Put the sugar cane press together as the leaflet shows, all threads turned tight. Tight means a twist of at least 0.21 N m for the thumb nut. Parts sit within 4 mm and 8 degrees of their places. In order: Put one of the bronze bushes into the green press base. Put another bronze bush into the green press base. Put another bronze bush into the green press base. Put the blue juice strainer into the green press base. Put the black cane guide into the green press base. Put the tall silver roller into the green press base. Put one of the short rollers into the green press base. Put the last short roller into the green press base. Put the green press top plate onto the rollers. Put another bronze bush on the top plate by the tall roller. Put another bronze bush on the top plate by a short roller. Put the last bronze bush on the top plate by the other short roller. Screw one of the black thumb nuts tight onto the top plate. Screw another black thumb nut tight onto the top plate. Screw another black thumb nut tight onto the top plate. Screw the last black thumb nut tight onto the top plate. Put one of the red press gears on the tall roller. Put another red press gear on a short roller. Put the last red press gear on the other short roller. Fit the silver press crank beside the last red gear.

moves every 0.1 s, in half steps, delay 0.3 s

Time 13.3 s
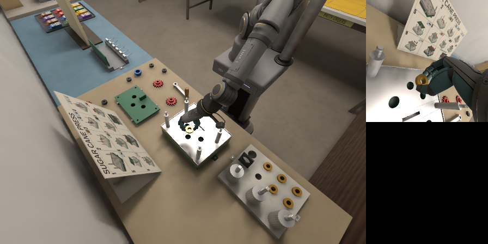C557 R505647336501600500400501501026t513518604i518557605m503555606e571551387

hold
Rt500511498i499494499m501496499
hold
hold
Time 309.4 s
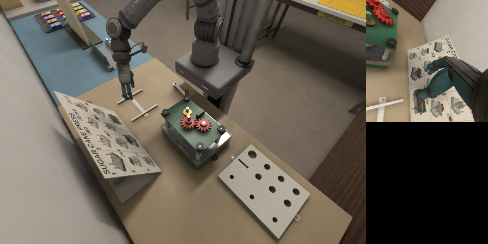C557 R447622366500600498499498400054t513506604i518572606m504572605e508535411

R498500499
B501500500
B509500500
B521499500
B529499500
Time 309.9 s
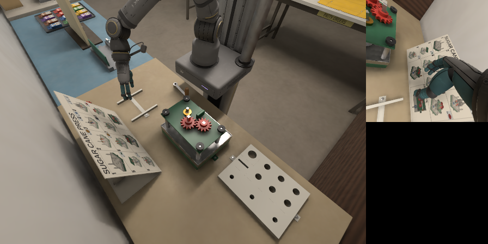C557 R447622366500600498498498400054t513506604i518572606m504572605e508535411

B525499500
hold
R505496504
hold
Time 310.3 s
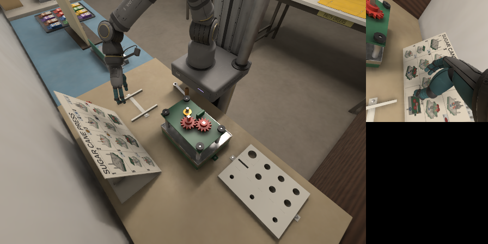C557 R440622360500600499498499400054t513506604i518572606m504572605e503535406

hold
hold
hold
hold
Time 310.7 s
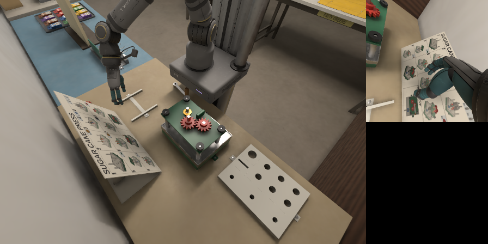C557 R439622359500600498498498400054t513506604i518572606m504572605e501535404

R490496504500504500500
R474494511500510500500
R447494524500522500500
R420498537500532500500
R391502551500544500500
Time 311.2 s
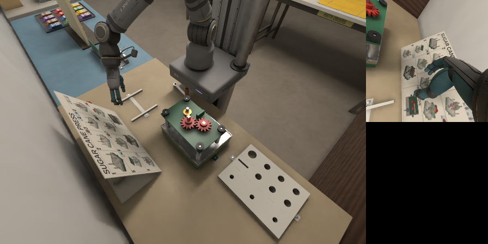C557 R439622359500600498497498400054t513506604i518572606m504572605e501535404

R370504559500554500500
R356508567502560501500
R352512567502562501500
R351516569502562501500
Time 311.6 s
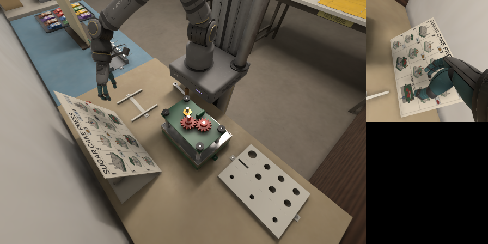C557 R425622365500600499478499402054t513506604i518572606m504572605e497538402

R352520567500562500500
R354530568500560500500
R357542565502558501500
R366562560501556503500
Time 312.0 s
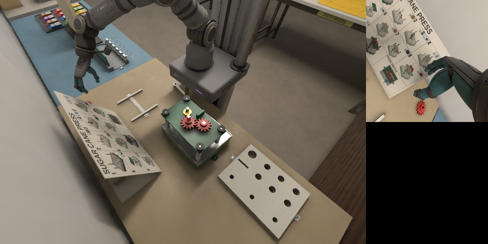C557 R401624376500600500446500416054t513506604i518573606m504572605e486545398

R381584553501550503500
R407612542499538502500
R436634530499526502500
R463642515499516502500
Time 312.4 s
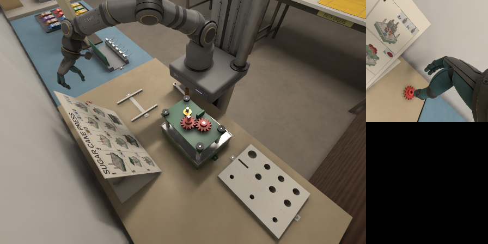C557 R378631387501600500422501438054t513506604i518573606m504572605e472559397

R483634506
R493604501
R497572501
R500538500
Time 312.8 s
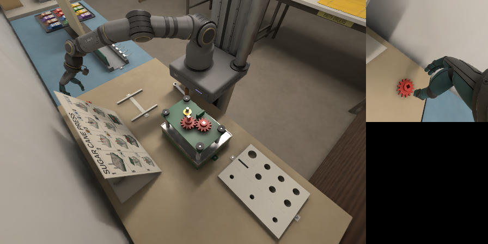C557 R367652391501600500413501450054t513506604i518573606m504572605e462576399

hold
hold
hold
R500500500
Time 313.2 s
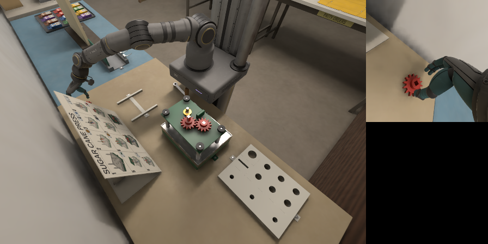C557 R367664392500600500413500451054t513506604i518573606m504572605e459585401

R500500500
hold
hold
R503500499
hold
R503500499
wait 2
